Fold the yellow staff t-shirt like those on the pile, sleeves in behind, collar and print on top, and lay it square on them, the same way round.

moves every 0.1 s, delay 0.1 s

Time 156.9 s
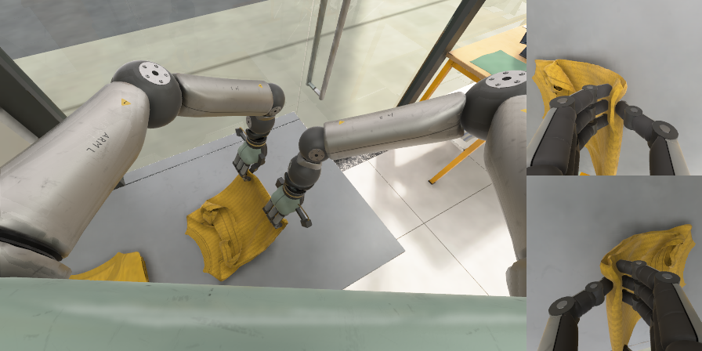C558 R513673320481598490417479449006t500490642i523511645m500514646r477512645e588562318 L487672362481598490583521551006t500510643i523489646m500486647r477489646e455563326 E502558

R500492499 L499492499m500508497r500505498e505493498
R499497498 Li500505498
Lr500506498
hold
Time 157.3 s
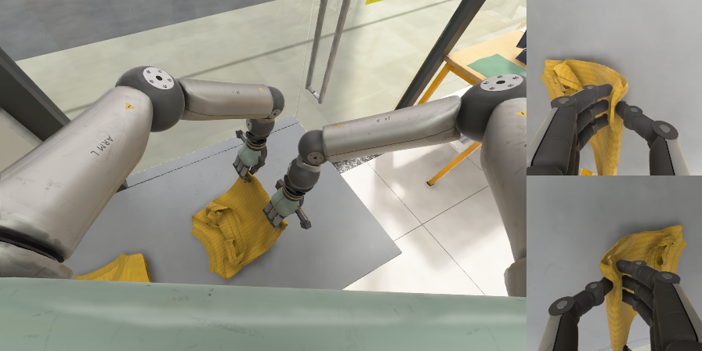C558 R513675320481598490417479449006t500490642i523511645m500514646r477512645e588562318 L487674361481598490583521551006t500510643i523489646m500486647r477489646e456564325 E502558

hold
hold
hold
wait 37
R499498499 L499497498
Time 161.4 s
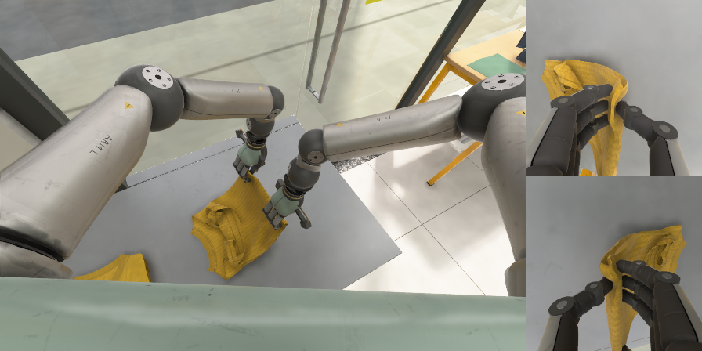C558 R513674320481598490417479449006t500490642i523511645m500514646r477512645e588562318 L487674361482598490583521551006t500510643i523489646m500486647r477490646e456563325 E502558

R499496499501499499500 L499495498501499500500
R498492498 L498492498501499499500
R497490497501500499500 L497489497
R497487497 L496486497
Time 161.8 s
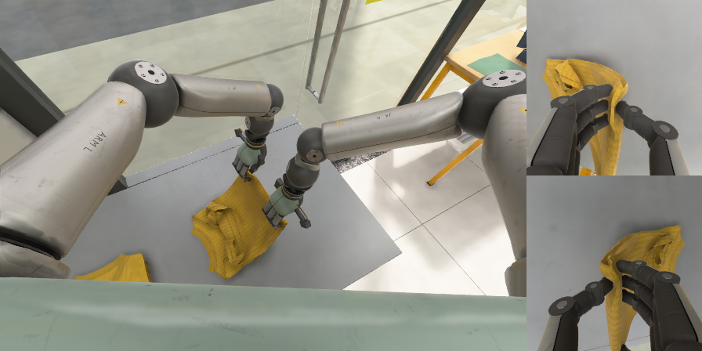C558 R513672320482598491417480448006t500490642i523511645m500514646r477512645e587560318 L487671361482598491583520552006t500510643i523489646m500486647r477490646e453561326 E502558

R497484497500500499500 L496484497501500499500
R496481497501500498500 L495482497501500498500
R495480497501500498500 L495480496
R495478496501500498500 L494478496500500498500
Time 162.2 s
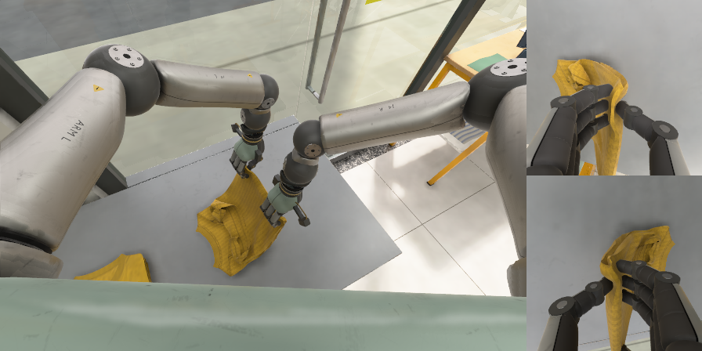C558 R511665319484598492417482447006t500490642i523511645m500514646r477512645e586557319 L485665360484598492583518552006t500510643i523490646m500486647r477490646e448557327 E502558

R495476496501500498500 L495475496501500498500
R494474495501500498500 L494474496501500498500
R494473495501500498500e491480503 L494473496501500498500e485477500
R493472496501500497500 L494472496501500498500e486475499
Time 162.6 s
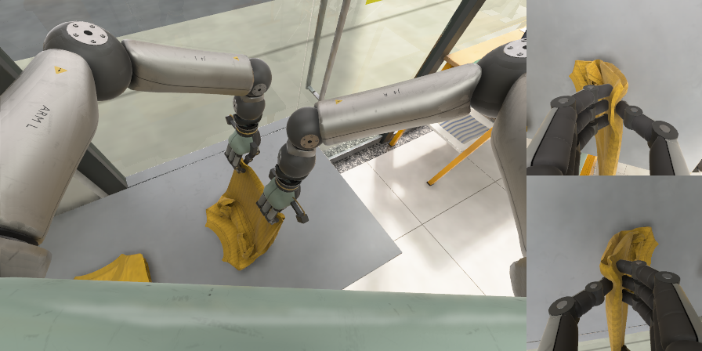C558 R509653318487599494416486447006t500490642i523511645m500514646r477512645e584548320 L483653359487599494584514552006t500510643i523490646m500486647r477490646e438547327 E502558

R494471495501500497500 L494471495501499498500t500491496e486478498
R494471495501500498500 L494471495501499497500e485481497
R494471495501500498500t500506498 L494471496501500497500
R493471495501500497500 L493471496e486480495
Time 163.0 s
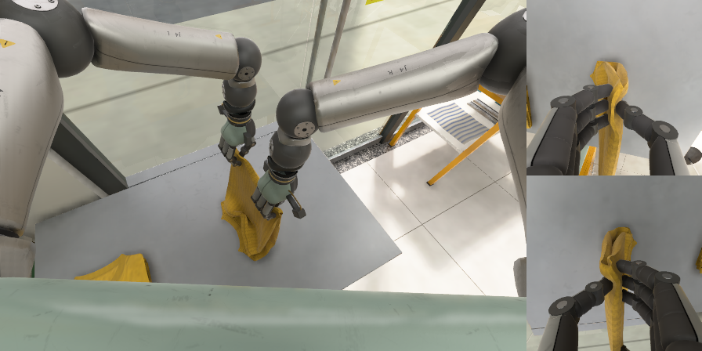C558 R507641316491599496416490447006t500490642i523511645m500514646r477512645e580539321 L481640358491600496584510553006t500510643i523490646m500486647r477490646e430537326 E502558

R493470496501500497500r500497499 L493470496501500498500e490474494
R494471495501500498500i500497500m500494499 L494471495501500498500e489475493
R495472495501500498500 L494471495501500498500
R495473496501499498500m500493498 L495472496501499498500
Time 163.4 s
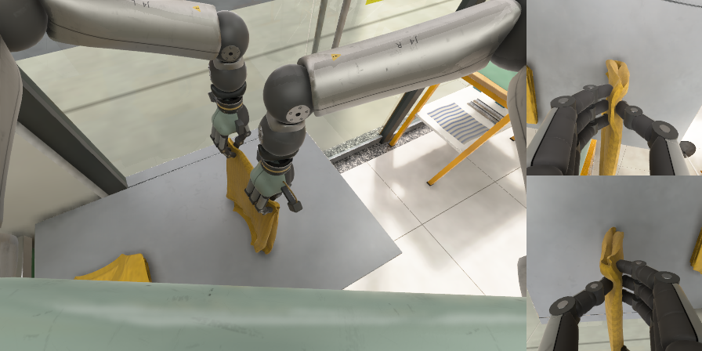C558 R504630315494600497415494447006t500490642i523511645m500514646r477511645e577533320 L478630356494600497585507553006t500510643i523490646m500486647r477490646e426529324 E502558

R496473498501499498500t500507498i500497499r500496499e491474494 L494474497501498498500
R498476499502498498500e492468492 L495476497502498498500
R500477500503496498500i500497499m500493498e494474492 L496477498502497498500e492483492
R502479502503495498500i500496499r500496499e498482494 L496479499502496498500e494480491
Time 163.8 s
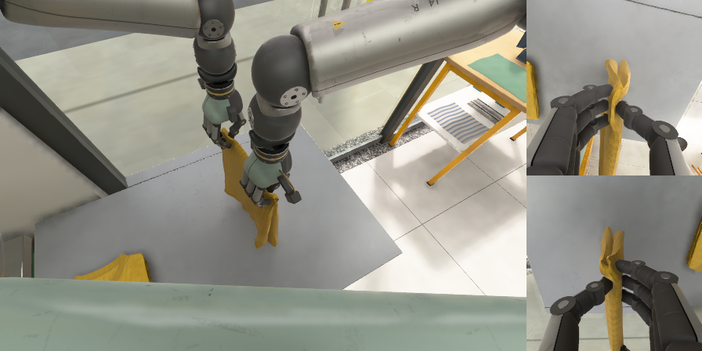C558 R503619315497600500417498445006t500490643i523510645m500514646r477511645e574521318 L476618356497600500583502555006t500510643i523490646m500487647r477490646e420523320 E502558

R504482503502495498500t500508497m500492498e500487494 L497481499503495498500e494485492
R505484506503495499500 L497483499503494499500
R507486507503494499500r500495499 L497487500503493499500
R508489509504492499500 L499489501503493499500
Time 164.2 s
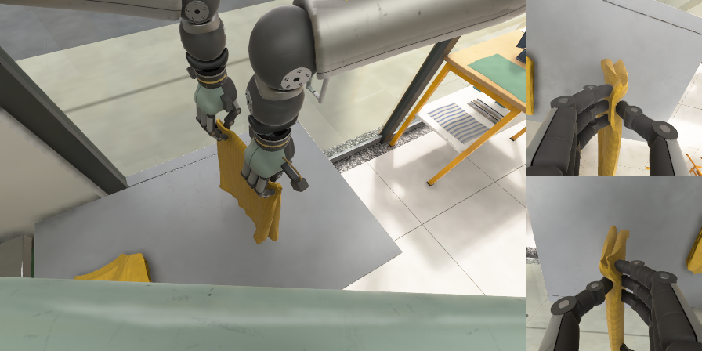C558 R505611318499600504421502438006t500490643i523509645m500514647r477511646e573514315 L474611356499600504578498562006t500510643i523490646m500487646r477490646e416515317 E502558

R509493510504492499500t500509496i500496499m500491497 L499492501503492499500
R511495511504492498500 L500495501504491499500
R512497511504492499500 L501498501504491499500
R512499512504491499500 L501499501504491499500
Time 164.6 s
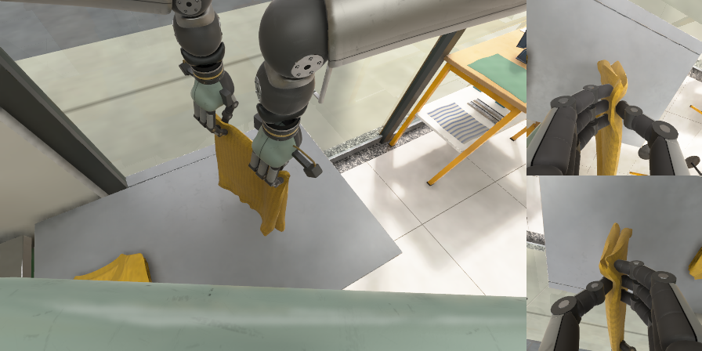C558 R509609323501600509430507429006t500490643i523509645m500514647r477510646e576511313 L474608357500600509570493571006t500510643i523490645m500487646r477490646e413514315 E502558

R512499514504490499500 L501499501504491499500
R512499515504490498500 L502499501504490498500
R512499514504490498500 L502499500504490498500
R512499515505490498500 L501499500504490498500
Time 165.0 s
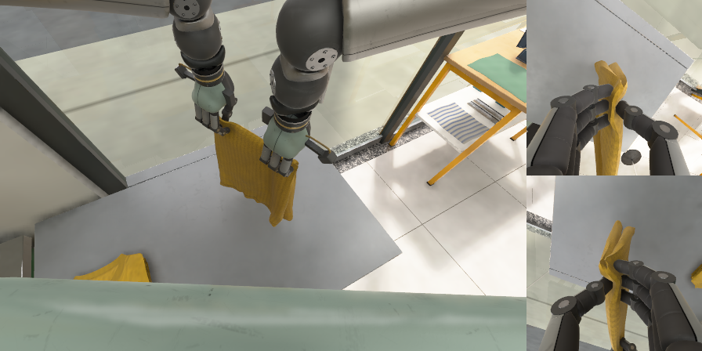C558 R514609331501599515443513419006t500490643i523508645m500514647r477510646e581510311 L474608358501599516557487581006t500510643i523490645m500487646r477491645e412515315 E502558

R512499515505490498500 L502499500504490498500
R512499515504490498500e507496496 L503499500504489498500
R512499516504490498500e507498497 L503499500504489498500
R511499516505490498500e507500498 L503499500504490497500
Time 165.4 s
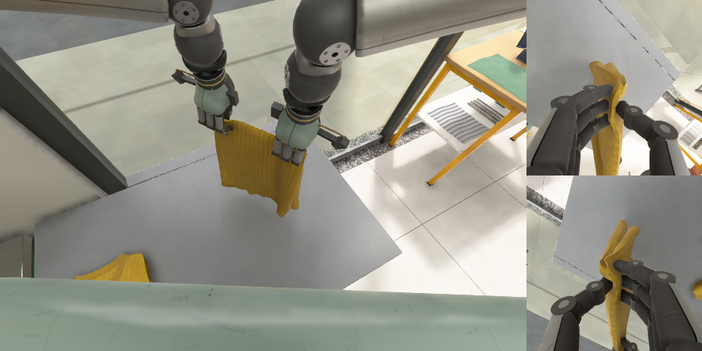C558 R519609338501598521455519413006t500490643i523508645m500514647r477510646e584510310 L475608359500598521545481588006t500510643i523490645m500487646r477491645e412516315 E502558

R510500515505490497500 L504499500504491497500
R509499516504490497500 L504499500504491497500
R509498515504491497500 L503499500504491497500
R509498514504491497500 L503499499504491497500
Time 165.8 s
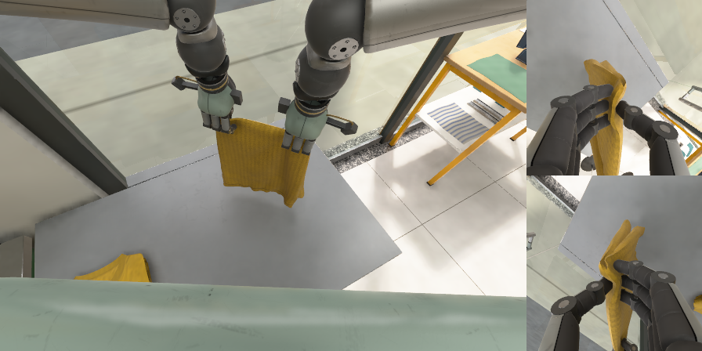C558 R523609345501596527470526408006t500490643i523508645m500514647r477510646e587510309 L477608360501596527531474592006t500510643i523490645m500487646r477491645e411517315 E502558

R508499513504492497500 L504499498504491498500
R507499513504492498500 L504499499503492498500
R507499512503492498500e506507501 L504499499503492497500
R506499511503493498500e505509502 L504499499503493497500
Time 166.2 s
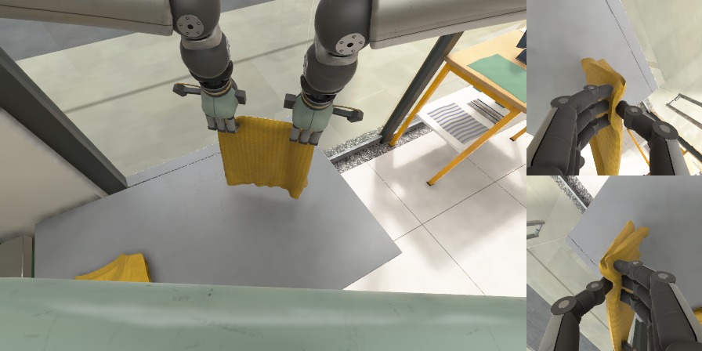C558 R527609353501595532484532407006t500490643i523508645m500514647r477510646e590511309 L478608360501595533516468593006t500510643i523490645m500487646r477491645e412518316 E502558

R505499511503494498500e502505501 L504499499503494498500
R504499509503495498500 L503499499503495498500
R504499507503495498500 L503499499502495498500
R503499506502496498500 L502499499502496498500
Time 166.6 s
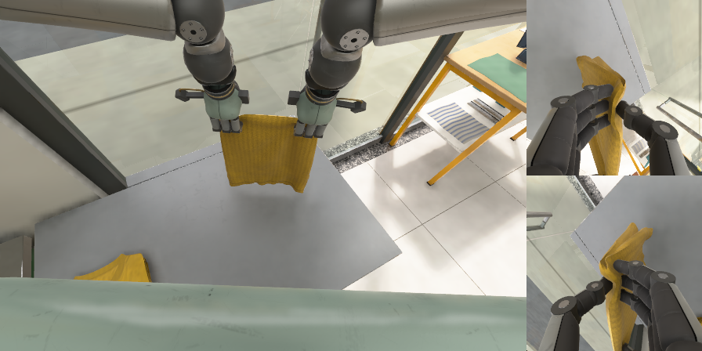C558 R528609357501593536492536407006t500490643i523508645m500514647r477510646e591511309 L480608360501593536508464593006t500510643i523490645m500487646r477491645e413518316 E502558

R502499504501497499500 L502499499501497498500e502498500
R501499502501498499500 L501499498501498499500
R501499501 L501498498501499500500
L500499498500499500500
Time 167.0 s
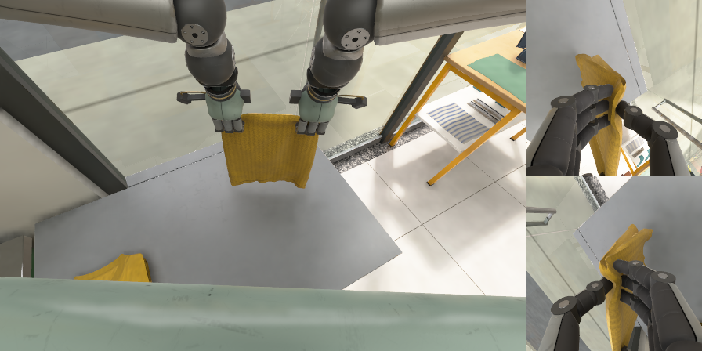C558 R529609359501593537497537407006t500490643i523508645m500514647r477510646e591512309 L481608361501593538503462593006t500510643i523490645m500487646r477491645e414517316 E502558

hold
hold
hold
hold
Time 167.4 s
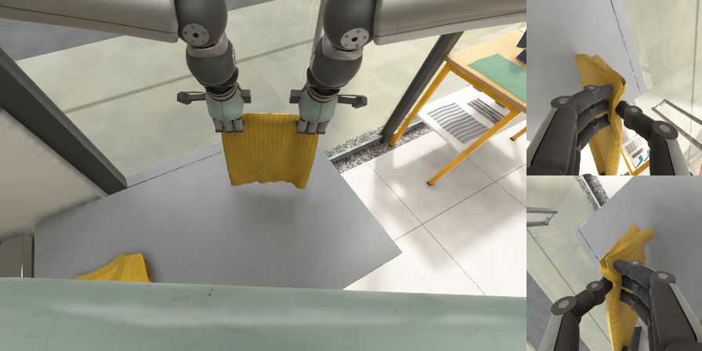C558 R529609359501593537497537407006t500490643i523508645m500514647r477510646e591512309 L480608361501593537503463593006t500510643i523490645m500487646r477491645e414517316 E502558

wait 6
B499501501
B496506506
B491514514
B485524523
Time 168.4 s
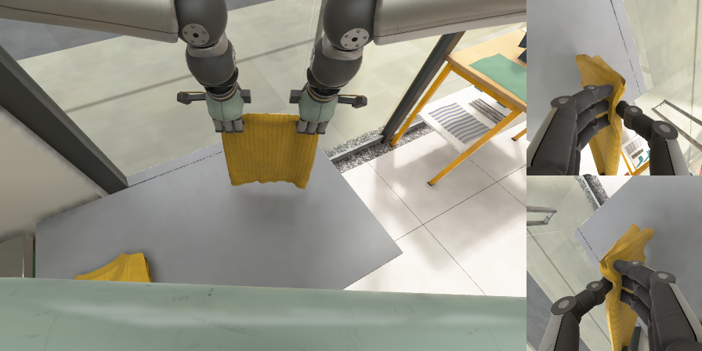C558 R529609359501593537496537407006t500490643i523508645m500514647r477510646e590512308 L480608360501593537503463593006t500510643i523490645m500487646r477491645e413517316 E502558

B479532531
B474539539
R495497497 Lr500504499 B470545545
B466550550
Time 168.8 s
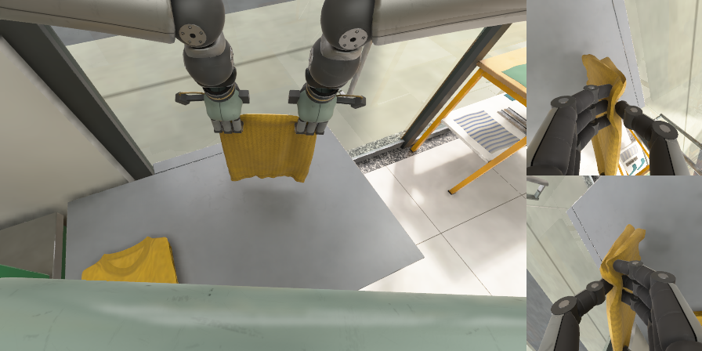C558 R528609358501593537497537407006t500490643i523508645m500514647r477510646e589511308 L479608360501593537503463593006t500510643i523490645m500487646r477491645e412517315 E502558

B465552552
B463554556
B462554556
B463553554
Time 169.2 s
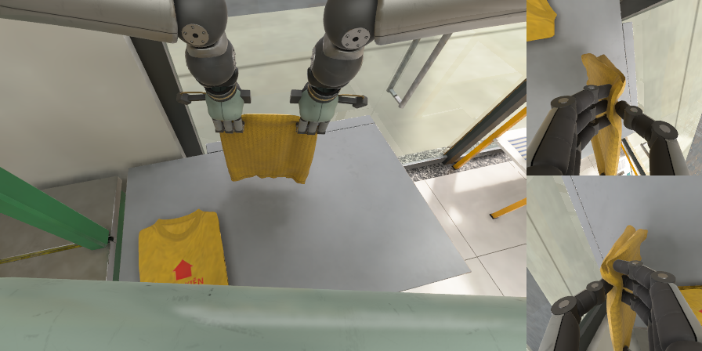C558 R529609359501593537497537407006t500490643i523508645m500514647r477510646e586511308 L480608360501593537503463593006t500510643i523490645m500487646r477491646e408517312 E502558

B465551551
B468547547
B471543544
B477535537
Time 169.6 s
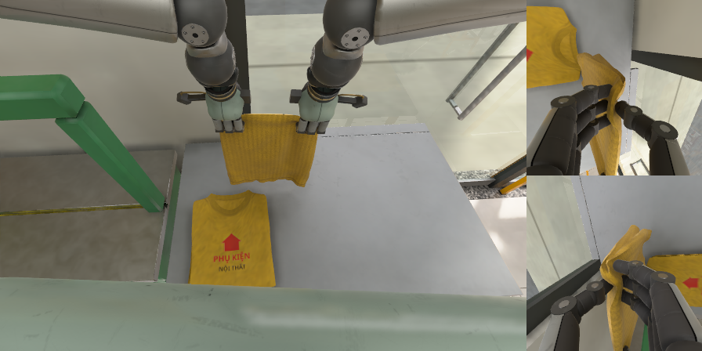C558 R530609359502593537497537407006t500490643i523508645m500514647r477510646e592512309 L481608361501593537503463593006t500510643i523490645m500487646r477491646e415517316 E502558

B481529529
B487520520
B493512512
hold
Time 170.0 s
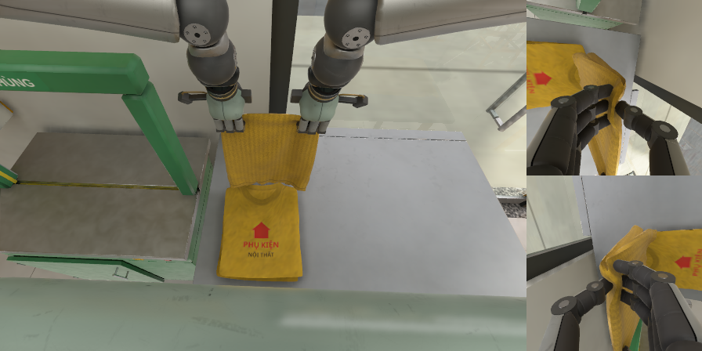C558 R530609360502593537497537407006t500490643i523508645m500514647r477510646e593512309 L481608361501593537503463593006t500510643i523490645m500487646r477491646e416517317 E502558

hold
hold
hold
hold
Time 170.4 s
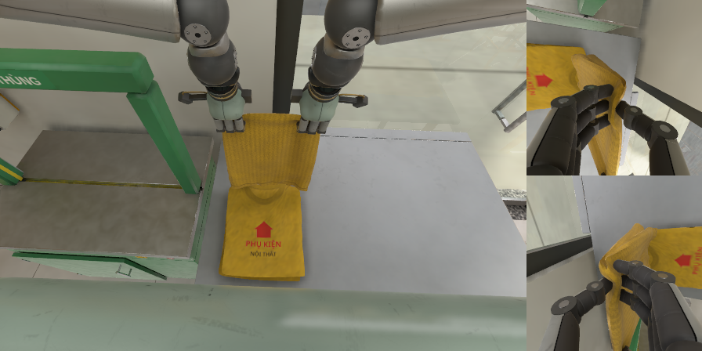C558 R529609359501593537496537407006t500490643i523508645m500514647r477510646e590512308 L480609361501593537503463593006t500510643i523490645m500487646r477491646e413517316 E502558

Ri500497499
hold
hold
hold
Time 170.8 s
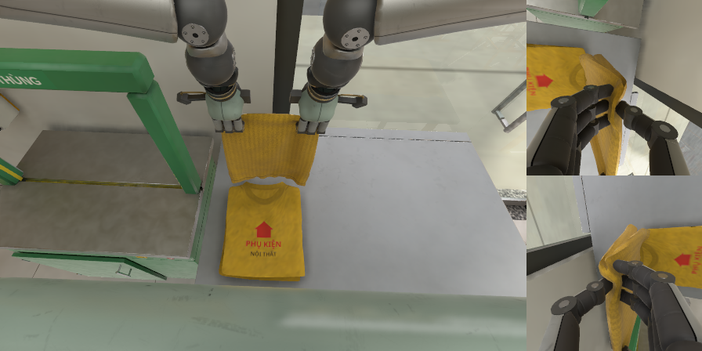C558 R529609359502593537497538407006t500490643i523508645m500514647r477510646e591512309 L481608361501593537503462593006t500510643i523490645m500487646r477491646e414517317 E502558

hold
hold
hold
hold
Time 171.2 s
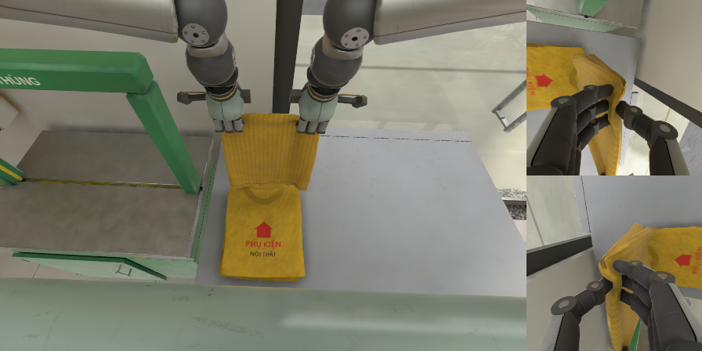C558 R529609359501593537497537407006t500490643i523507645m500514647r477510646e591512308 L480608361501593537503463593006t500510643i523490645m500487646r477491646e413517316 E502558

hold
hold
hold
hold
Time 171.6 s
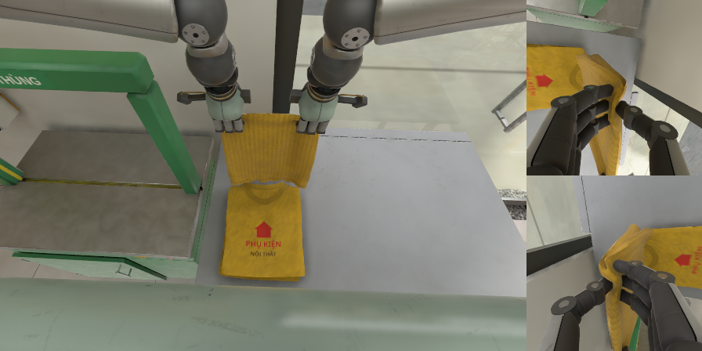C558 R529609359502593537497537407006t500490643i523507645m500514647r477510646e591512309 L480608361501593537503463593006t500510643i523490645m500487646r477491646e414517316 E502558

hold
hold
hold
hold
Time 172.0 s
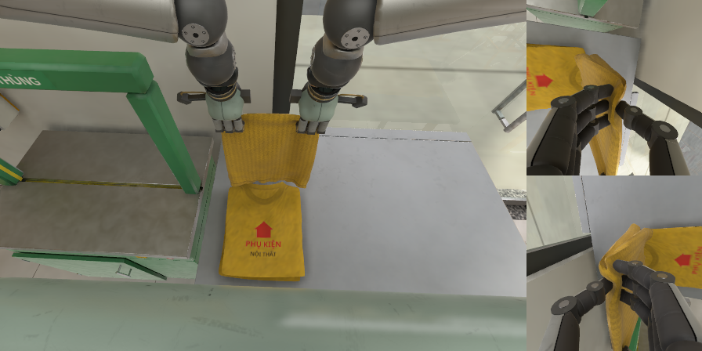C558 R529609359501593537497537407006t500490643i523507645m500514647r477510646e591512309 L480608361501593537503463593006t500510643i523490645m500487646r477491646e414517316 E502558

hold
hold
hold
hold
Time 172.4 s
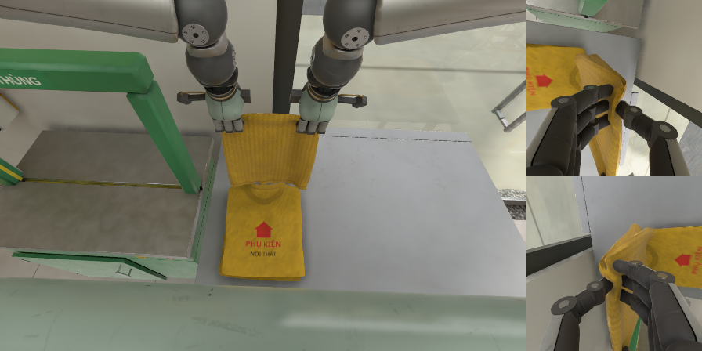C558 R529609359502593537497537407006t500490643i523507645m500514647r477510646e591512309 L480608361501593537503463593006t500510643i523490645m500487646r477491646e414517316 E502558

hold
hold
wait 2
R500499501 L500499501
R500499503501499500500 L500499503501499500500
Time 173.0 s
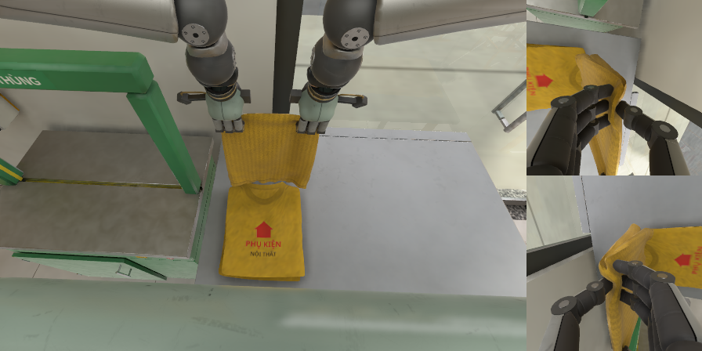C558 R529609359502593537497537407006t500490643i523507645m500514647r477510646e591512309 L480608361501593537503463593006t500510643i523490645m500487646r477491646e414517316 E502558

R499500507 L499500507
R499501510502500500500 L499501511502500500500
R499502513503500500500 L499502514503500500500
R499502516 L499502516503500500500
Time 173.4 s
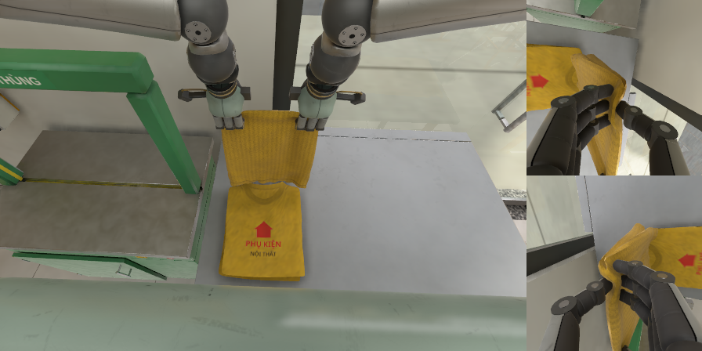C558 R529609363501592539497539408006t500490643i523507645m500514647r477510646e590513310 L480609364501592539502461592006t500510643i523490645m500487646r477491646e414518317 E502558

R499502518503500500500 L499502518503500499500
R500503519504500500500 L498503519503500499500
R500505520503500500500 L498504520503500500500
R499505520503500500500 L499505520504500500500
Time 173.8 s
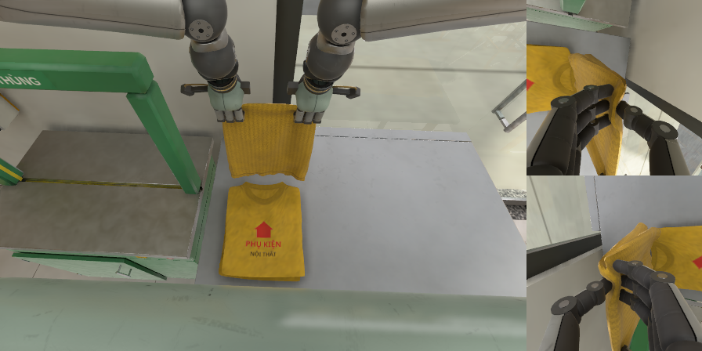C558 R529611372501590543497543410006t500490643i523507645m500514647r477510646e588516312 L480611374501590543502457590006t500510643i523490645m500487646r477491646e415521318 E502558

R499506519504500500500 L499506519504500500500
R499507518503500500500 L499507518503500500500
R500508517503500500500e491507506 L499508517503500500500
R500508515503500500500 L499508514503500500500
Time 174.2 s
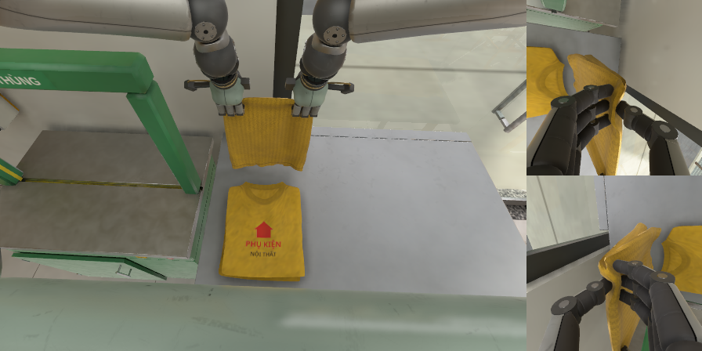C558 R528614380501589546497546411006t500490643i523507645m500514647r477510646e586519314 L479613382501589546502454589006t500510643i523490645m500487646r477491646e416523320 E502558

R500509512503500500500 L499509511503500500500
R500510509 L500510510
R500511507502500500500 L500511508502500500500
R500511506 L500511505
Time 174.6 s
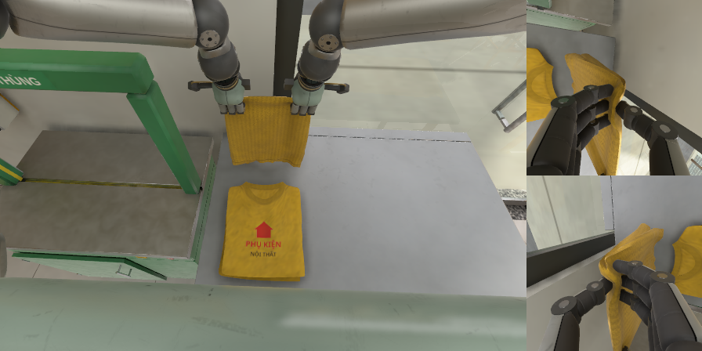C558 R528619387502587549497549413006t500490643i523507645m500514647r477510646e583523316 L479619389501587549503451587006t500510643i523490645m500487646r477491646e418528322 E502558

R500511504502500500500 L499511503e503506502
R500510501 L500510501502500499500
R500510498 L500510498
R500509497501499500500 L500510496
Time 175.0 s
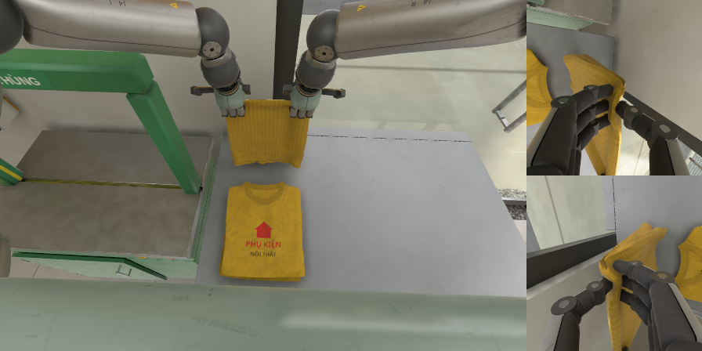C558 R528624389502586551497551414006t500490643i523507645m500514647r477510646e582525317 L479623390502586551502449586006t500510643i523490645m500487646r477491646e419530322 E502558

R500509494 L500509494
R501509492 L500508492
R500508490 L499508490
R500507489 L499507489501499500500
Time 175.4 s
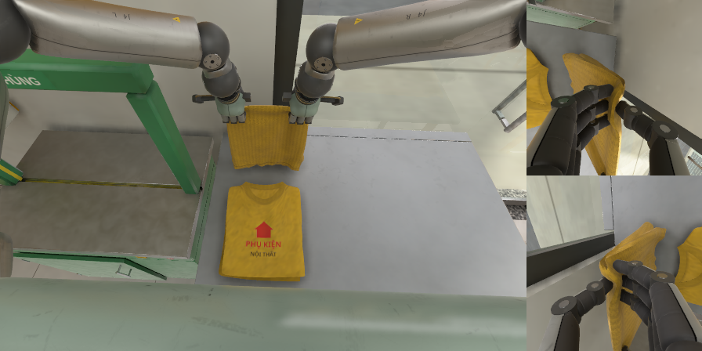C558 R528629387501586551498551414006t500490643i523507645m500514647r477510646e582528318 L479628389502586551502449586006t500510643i523490645m500487646r477491646e418532322 E502558

R500506487 L499506487
R499506485 L499506485500500500500
R499506485 L499506484
R500506484 L499505484
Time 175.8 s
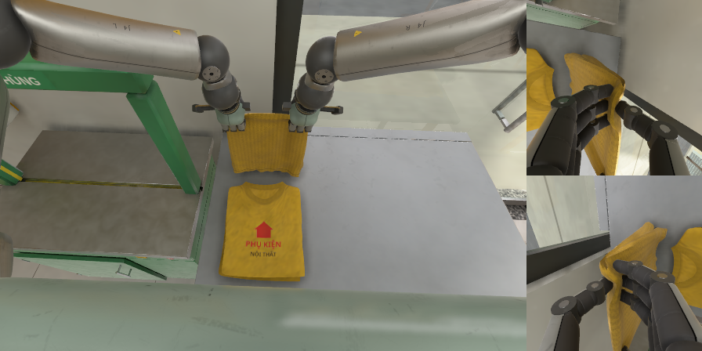C558 R527632382501586552498552414006t500490643i523507645m500514647r477510646e584530318 L479632383502586552502448586006t500510643i523490645m500487646r477491646e417534322 E502558

R500505483 L500505483
R500504482499501500500e499499500 L500505482499500500500
R500504482 L500504481e500500500
R499504481499500500500 L499504481499500500500e501498500
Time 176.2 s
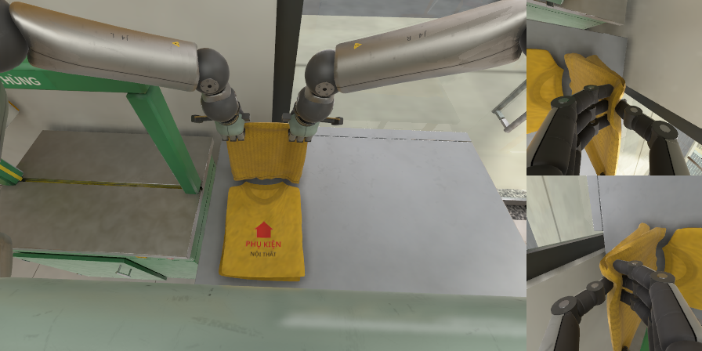C558 R527635375501586551497551414006t500490643i523507645m500514647r477510646e584529318 L479634376502586551502449586006t500510643i523490645m500487646r477491646e416535322 E502558

R499505481 L500504481499500500500e500501500
R500505481499500500500 L500505481499500500500
R500505480 L499505480499500500500
R499505480499500499500 L499506480499500500500
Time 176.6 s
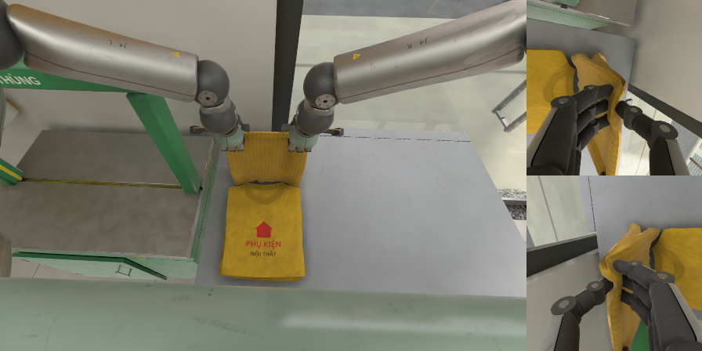C558 R527637368501587550498550413006t500490643i523507645m500514647r477510646e585530318 L479636369502587550502450587006t500510643i523490645m500487646r477491646e415535322 E502558

R499507480 L499507480499500500500
R499508480499500500500 L499507480
R500508480 L499508480499500500500
R500508480499500500500 L500509480
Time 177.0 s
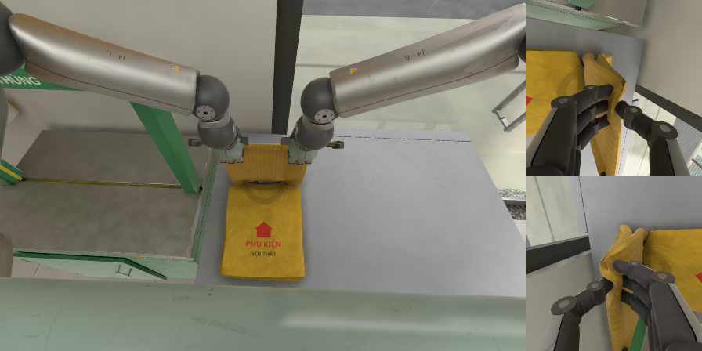C558 R527640359502587549498549413006t500490643i523507645m500514647r477510646e584532318 L478640360502587549502451587006t500510643i523490645m500487646r477491646e415537322 E502558

R499510480 L500509481499500500500
R499510482499500500500e497504502 L500509482499500500500
R500510483 L499509483
R499508485 L499509484
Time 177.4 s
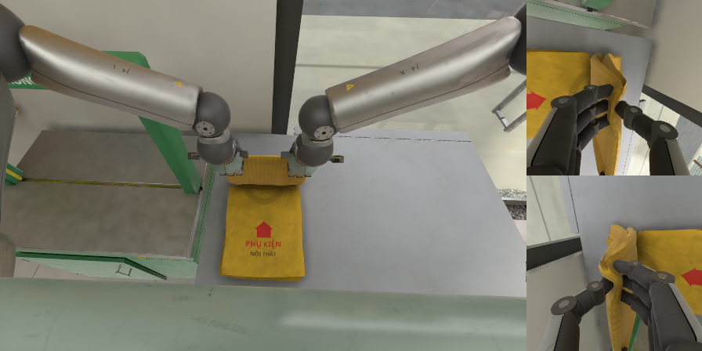C558 R527645352502588547498547412006t500490643i523507645m500514647r477510646e583534319 L478644353502588548502452588006t500510643i523491645m500487646r477491646e415539323 E502558

R499508487 L500508486
R500506489 L500506489e505503502
R501504492 L500504492499500500500
R501502494 L500502495
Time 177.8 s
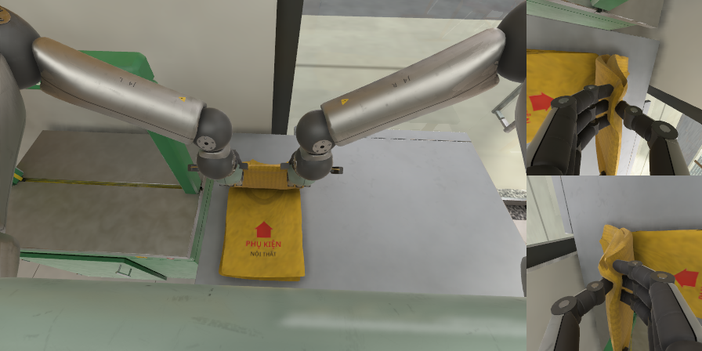C558 R526648346502588547498547412006t500490643i523507645m500514647r477510646e582536320 L478648348502588547502453588006t500510643i523491645m500487646r477491646e417542324 E502558

R500501497 L500500497
hold
hold
hold
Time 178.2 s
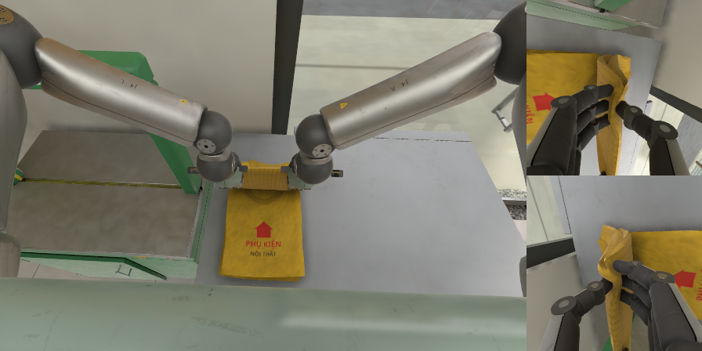C558 R526649345502588547498547412006t500490643i523507645m500514647r477510646e581537320 L478649347502588547502453588006t500510643i523491645m500487646r477491646e417542324 E502558

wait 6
R500500497 L500500497
R500501496 L500501496
R500503494 L500503494
R500504492 L500504492
R500506490499500500500 L500506490
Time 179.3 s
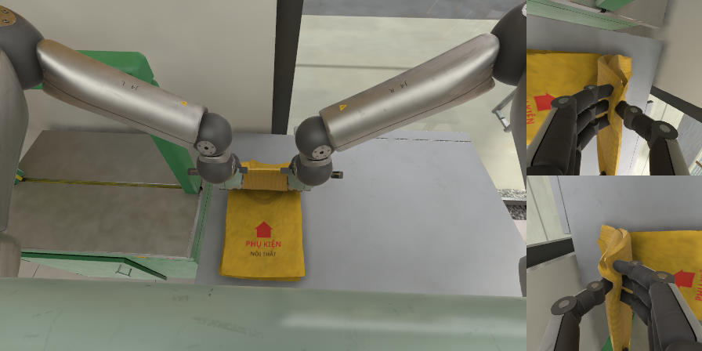C558 R526650344502588547498547412006t500490643i523507645m500514647r477510646e581538320 L478649346502588547502453588006t500510643i523491645m500487646r477491646e417543324 E502558

R499507489 L500508488500499500500
R499509488 L499509487
R499510487 L499510486
R500511486500499500500 L500511485
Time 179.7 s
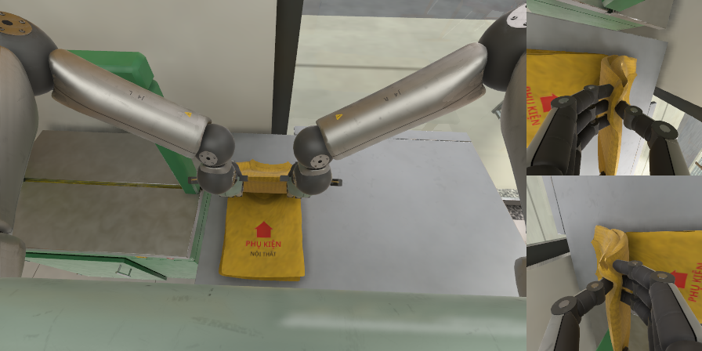C558 R526654339502589546498546411006t500490643i523507645m500514647r477509646e579542321 L477654341501588547502453588006t500510643i523491645m500487646r477491646e419547325 E502558

R500512484e499515502 L500511483499500500500
R500513483e502521500 L500512482
R500513483499500499500e501523500 L500513482
R500513483e497518501 L499513482500499500500
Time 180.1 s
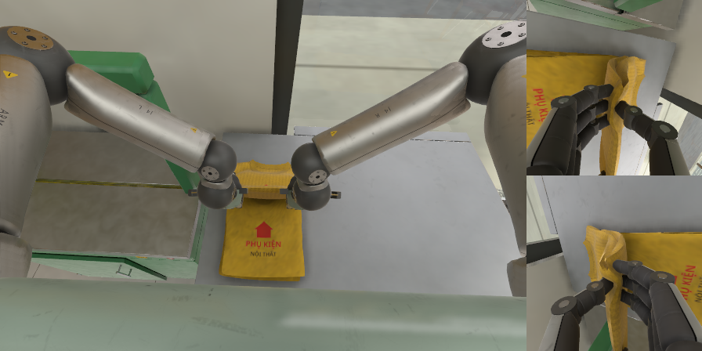C558 R526659334501589546499546411005t500491643i523507645m500514647r477509646e579548322 L477659335501589546502454589006t500510643i523491645m500487646r477491646e421551325 E502558

R499513484r500496498e493513502 L499513483
R499513483e495515501 L499513483499499499500
R499514483500499500500e501521498 L499513482e499519497
R499513484e505524496 L499513482e496524496
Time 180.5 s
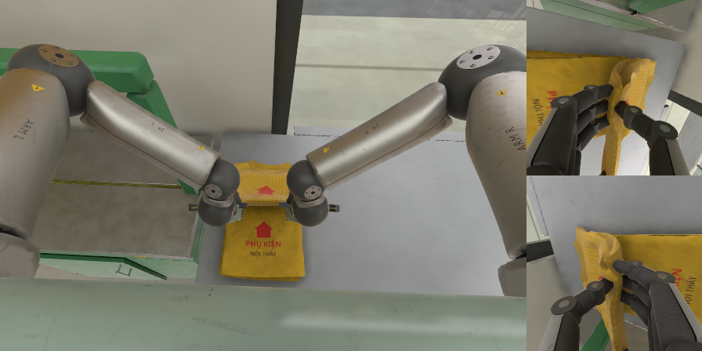C558 R526665327502589545499546411006t500491643i523507645m500514647r477509646e576555322 L477665328501589545500455589006t500510643i523491645m500487646r477491646e424557326 E502558

R500513484499500500500e502522497 L500514483e498523495
R500513484 L500513484
R499513484 L499513483
R499513484500499499500 L499512484499499500500
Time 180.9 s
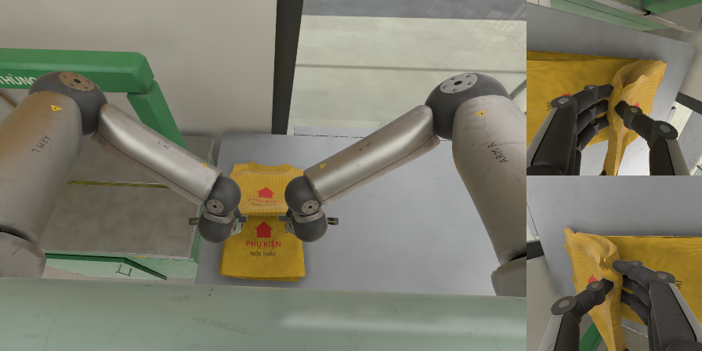C558 R525672320501589545500545411006t500491643i523507645m500514647r477509646e576566321 L477672320502589545500455589006t500510643i523491645m500487646r477491646e425568324 E502558

R500513485 L499512484
R500512485499500500500 L500512484
R500512486 L500511484
R500512485 L500511484
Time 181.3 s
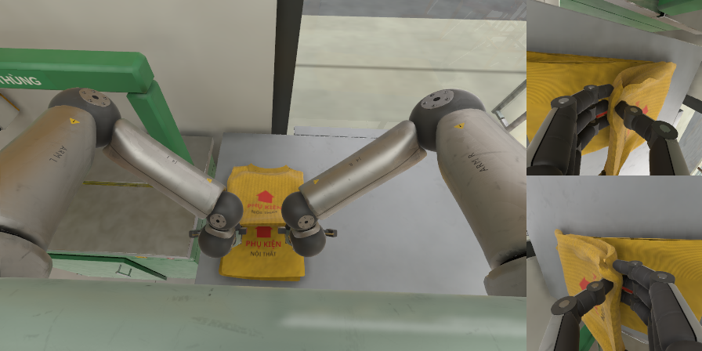C558 R525677315502590544501544410005t500491643i523507645m500514647r477509646e574570320 L476677314501590544499456590006t500510643i523491645m500487646r477491646e427573323 E502558

R499511486e501517495 L499511486
R499510486e507520492 L499511486499500500500e496514494
R500510487499500500500e505517493 L500510486e490518492
R500509487e500512496 L500508487e493515493
